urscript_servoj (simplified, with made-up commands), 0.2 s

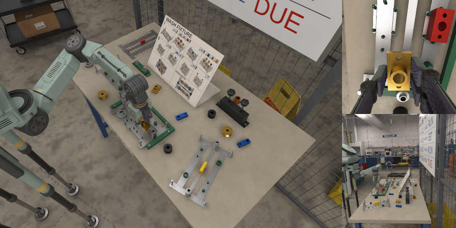R joints -25 108 81 110 -109 -92 -3, 604 -246 79, 1 0 -100, 99 11 1, 34. Torso joints 609. Base. Camera 325 -774 958, 37 45 -81, 76 -64 0
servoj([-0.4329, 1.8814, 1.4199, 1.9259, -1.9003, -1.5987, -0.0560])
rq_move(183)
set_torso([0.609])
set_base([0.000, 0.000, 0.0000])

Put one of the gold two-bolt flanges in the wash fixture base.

servoj([-0.4270, 1.8508, 1.4295, 2.0152, -1.8824, -1.5724, -0.0545])
rq_move(204)
